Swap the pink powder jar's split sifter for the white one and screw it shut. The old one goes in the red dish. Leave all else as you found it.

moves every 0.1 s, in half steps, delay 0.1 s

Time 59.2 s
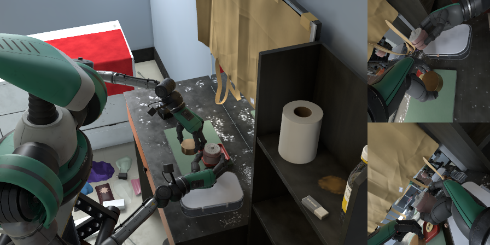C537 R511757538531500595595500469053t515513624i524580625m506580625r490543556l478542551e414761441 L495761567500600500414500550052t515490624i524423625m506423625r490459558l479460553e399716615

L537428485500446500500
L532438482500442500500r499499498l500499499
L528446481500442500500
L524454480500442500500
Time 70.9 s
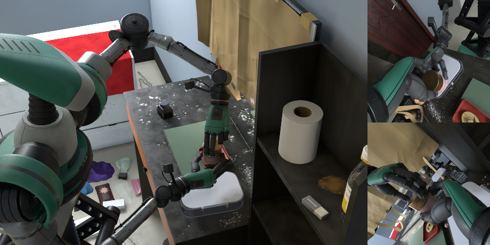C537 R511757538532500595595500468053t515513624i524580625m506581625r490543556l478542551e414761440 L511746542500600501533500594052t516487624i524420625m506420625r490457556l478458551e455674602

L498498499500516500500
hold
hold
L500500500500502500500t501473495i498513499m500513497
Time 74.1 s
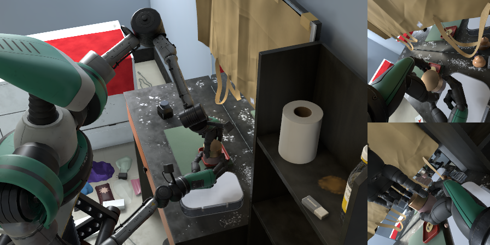C537 R511757538532500595595500468053t516513624i524581625m506580626r490543556l478542551e414761440 L511746541500600500469500405069t515496625i524411626m506411626r490460566l479461560e466662583

hold
L498500499
hold
Lt500496500i499504500m500504500
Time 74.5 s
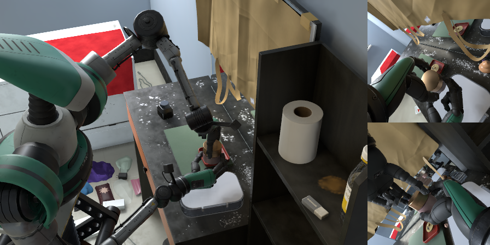C537 R511757538531500595595500469053t516513624i524581625m506580626r490543556l478542551e414761440 L511746541500600501476501403068t515495625i524412626m506411626r490460566l479461560e466661582

L500500500498496501500m500505500
Lt500496500i500504500
L500500500500498500500t500496500i500504500m500505500
Lt499496500i500504500m500505500
Lt499496500i500504500m500505500
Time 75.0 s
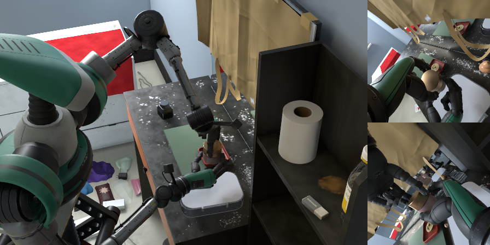C537 R511757538531500595595500469053t516513624i524581625m506580626r490543556l478542551e414761440 L511746541500600500478500403059t516491625i524417626m506417626r490460566l479461560e466662582

Lt500496500i500505500m500501500
Lt500501500i500500499
Lt501488499i499505499m500507498r500500499l500500499
Lt502472495i499512498m500515496r500500497l501500498
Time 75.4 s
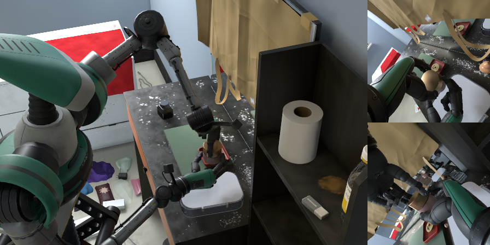C537 R511757538531500595595500469053t516513624i524581625m506580626r490543556l478542551e414761440 L511746542500600500478500403055t515489625i524419625m506419626r490460566l478461559e466662582

L500498500500508500500t503459489i498520497m500520494l501500497e497506510
L500498500500530500500r500500497
L499498502500558500500t502460489i498522497m499522494r500500497l501499497
Rt503541488 L498500501500584500500r500500497
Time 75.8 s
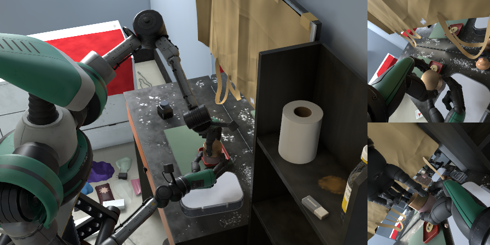C537 R511757538531500595595500469053t516513624i524581625m506580626r490543556l478542551e414761441 L511746541499600500456500410052t516487624i523420625m506420625r490460562l479461556e464662586

L498498501500600500500t502460488r500500497l500499498
L498498499500606500500t502459488r500500497l500500498
L498500499500606500500
L500500500500606500500i499521496r500499497l500499498e413564586
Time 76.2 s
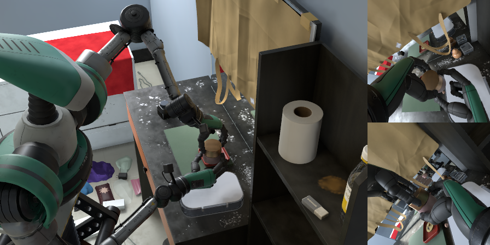C537 R511757538531500595595500469053t515513624i524580625m506581626r490543556l478542551e414761441 L510746541499600500406499466051t516487625i523420626m505420625r490460559l479460553e449667603

L500498500500604500500
L499498502499596498500
L500498500498588499500r499499499l500499499
L500500500500582500500
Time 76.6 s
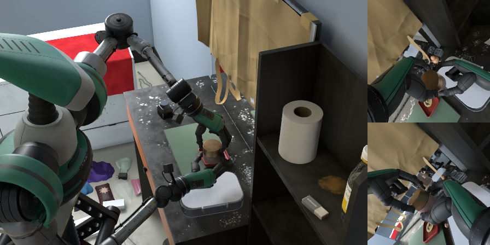C537 R511757538531500595595500469053t514513624i524580625m506581626r490543556l478542551e414761441 L510747542499600501407499537051t516487625i524420626m505420626r490459557l479459552e435680614

L500500500500578500500
L500498500498576499500r500498499
L500498500498578499500
L500498500498580499500
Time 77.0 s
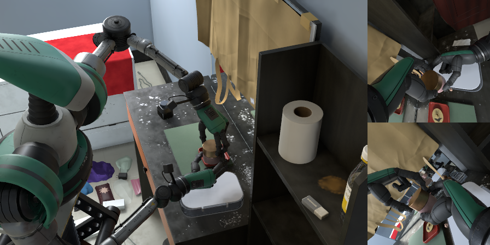C537 R511757538532500595595500468053t514513624i524580625m506581626r490543556l478542551e414761441 L510747542499600501443499582051t515487624i524420626m505420626r490457556l478458551e436679614

L501498498498576499500
L501498498498568499500
L499498498498558499500
L499498498498542499500
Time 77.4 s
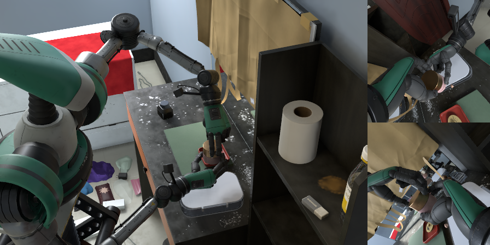C537 R511757537532500595595500468053t514513624i524580625m506581626r490543556l478542551e414761441 L510747542500600500490500600051t515487625i524420626m505420626r490457556l478458551e444676609

Rt506541488m500482495 L499498498500534500500
L499496498500538500500
L500498500500540500500
L500498500500534500500
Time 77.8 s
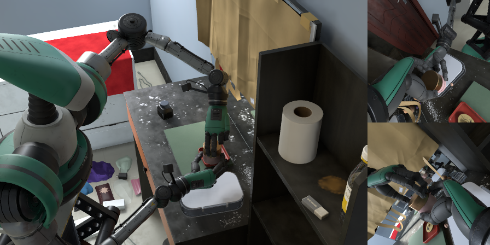C537 R511757537532500595595500468053t515513624i524580625m507580625r490543556l478542551e414761440 L510747542499600501521499598051t515487625i524421626m505420626r490457556l478458551e450675605

L499498498500524500500
L498498499498512499500
L498498499
hold
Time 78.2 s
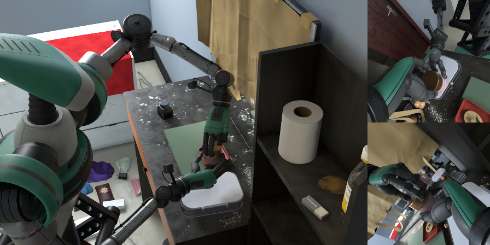C537 R511757537532500595595500468053t515513624i524580625m507580625r490543556l478542551e414761440 L510747542500600500529500596051t515488625i524421626m505421626r490457556l478458551e453675603

hold
L501498498500512500500
L501498498500526500500
L499498498500540500500
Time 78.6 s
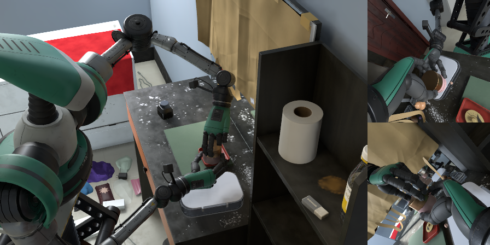C537 R511757537532500595595500468053t516513624i524580625m507580625r490543556l478542551e414761440 L510747542500600500538500593051t515488625i524421626m505421626r490457556l478458551e455674602

L498498499500548500500
L500498500500544500500
L498498499500534500500
L498498499500518500500
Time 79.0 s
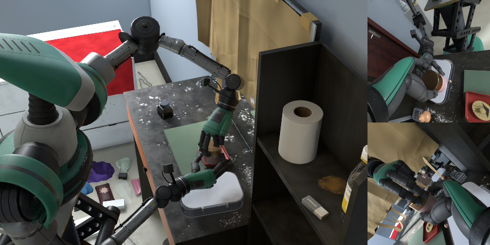C537 R511757537532500595595500468053t516513624i524580625m507580625r490543556l478542551e414761440 L510747542500600500565500576051t515488625i524421626m505421626r490457556l478458551e461674596

L498498499500506500500
hold
hold
L500498500500512500500
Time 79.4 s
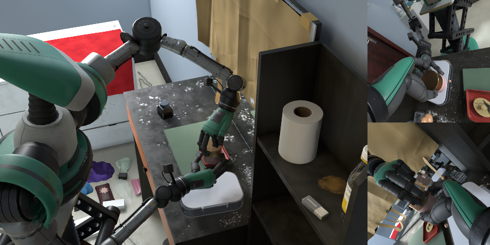C537 R511757537532500595595500468053t516513624i524580625m507580625r490543556l478542551e414761440 L510747542500600500568500574051t515488625i524421626m505421626r490457556l478458551e461674595

L500498500500526500500
L501498498500540500500
L501498498500548500500
L498498499500544500500
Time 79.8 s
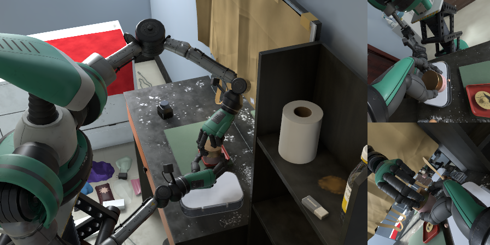C537 R511757537532500595595500468053t516513624i524580625m507580625r490543556l478542551e414761440 L510747542499600500584500554051t515488625i524421626m505421626r490457556l478458551e466674590

L498498499500534500500
L498498499500520500500
hold
Lt501459488i497520496m501521494
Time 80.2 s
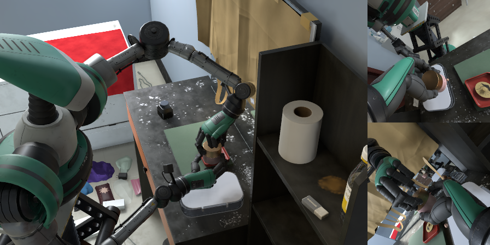C537 R511757537532500595595500468053t516513624i524580625m507580625r490543556l478542551e414761440 L510747542499600500592501539051t516488625i524421626m505421626r490457556l478458551e468674587

hold
hold
L500496500
L500492500
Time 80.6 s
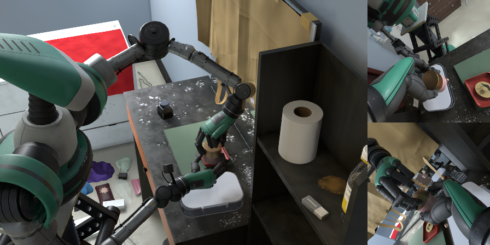C537 R511757537532500595595500468053t516513624i524580625m507580625r490543556l478542551e414761440 L510747542499600500592501539052t515488625i523421625m507421626r490457556l478458551e468674587

L500490500
L498488499
hold
hold
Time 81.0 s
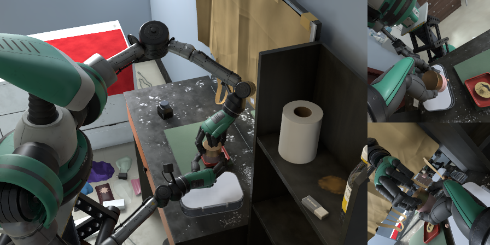C537 R511756538531499595595500469053t518512624i524580625m507580625r490543556l478542551e414761441 L510745542499600500592501539052t515488625i523421625m507421626r490457556l478458551e468673587

hold
L501498498
L501502498
L498504499
L498504499501500498500
